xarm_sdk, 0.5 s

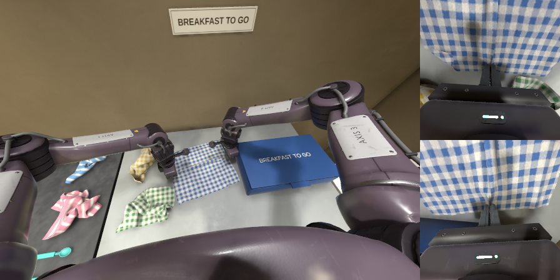R 507 -157 13, 0 0 -100, 98 21 0, 2. L 449 127 13, 0 0 -100, -98 -21 0, 2. Base. Head -8 52. Camera 129 -10 669, 61 -9 -79, -14 -99 0
right.set_servo_cartesian([507.4, -156.9, 13.2, 179.9, 0.1, 101.9])
right.set_gripper_position(16)
left.set_servo_cartesian([449.0, 127.4, 13.3, -180.0, -0.1, -78.1])
left.set_gripper_position(12)
base.move(0.0, 0.0, 0.0)
head.move(-8.0, 51.9)

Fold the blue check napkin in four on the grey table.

right.set_servo_cartesian([507.8, -157.7, 21.6, 180.0, 0.2, 101.8])
right.set_gripper_position(0)
left.set_servo_cartesian([448.4, 127.7, 22.8, -180.0, -0.1, -78.1])
left.set_gripper_position(0)
base.move(-0.2, 0.0, 0.0)
